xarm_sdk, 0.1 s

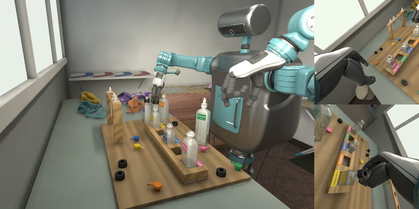R 440 -157 192, 18 -10 -98, 49 87 0, 25, tips 16 28 125, 24 70 126, 7 67 125. L 386 347 312, -6 -20 -98, -95 30 0, 25, tips 15 -19 124, 15 -74 125, 7 -44 74. Base. Camera 749 745 447, -32 -90 -28, -94 33 2
right.set_servo_cartesian([440.1, -157.3, 192.3, -180.0, 11.9, 150.5])
right.set_gripper_position(223)
right.move_thumb(16.1, 28.1, 124.5)
right.move_index(24.0, 69.6, 125.6)
right.move_middle(6.7, 66.9, 125.3)
left.set_servo_cartesian([386.3, 347.0, 312.0, -179.9, -11.9, -107.6])
left.set_gripper_position(225)
left.move_thumb(14.8, -18.7, 124.1)
left.move_index(14.9, -74.5, 125.2)
left.move_middle(6.6, -43.7, 74.1)
base.move(0.0, 0.0, 0.0)

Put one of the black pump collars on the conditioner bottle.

right.set_servo_cartesian([440.6, -157.6, 176.3, -180.0, 11.9, 150.5])
right.set_gripper_position(90)
right.move_thumb(18.2, 48.1, 118.5)
right.move_index(23.0, 59.2, 122.7)
right.move_middle(6.3, 57.7, 122.2)
left.set_servo_cartesian([386.3, 346.9, 312.1, -179.9, -11.9, -107.6])
left.set_gripper_position(223)
left.move_thumb(14.6, -18.5, 124.1)
left.move_index(14.8, -74.3, 124.9)
left.move_middle(6.6, -43.9, 73.6)
